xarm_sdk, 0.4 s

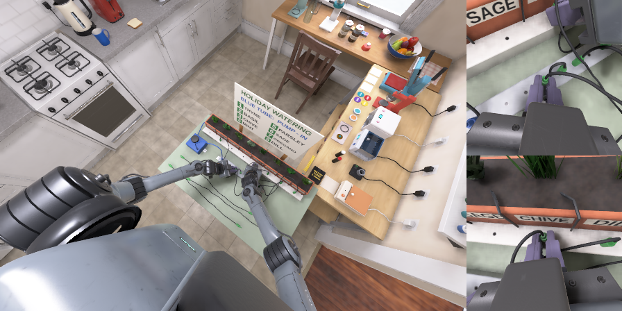R 481 71 940, 64 16 -75, 24 -97 0, 11. L 384 160 935, 50 -43 -75, -64 -76 0, 9. Base. Camera 202 31 1890, 25 19 -95, 60 -80 0
right.set_servo_cartesian([481.0, 71.0, 940.3, 179.9, -41.3, 14.0])
right.set_gripper_position(96)
left.set_servo_cartesian([384.0, 160.2, 935.2, 179.9, -41.4, -40.1])
left.set_gripper_position(83)
base.move(0.0, 0.0, 0.0)

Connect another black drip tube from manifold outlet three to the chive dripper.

right.set_servo_cartesian([480.8, 71.1, 940.3, 179.9, -41.4, 14.0])
right.set_gripper_position(232)
left.set_servo_cartesian([384.5, 159.6, 935.2, 179.8, -41.4, -40.0])
left.set_gripper_position(192)
base.move(0.1, 0.0, 0.0)
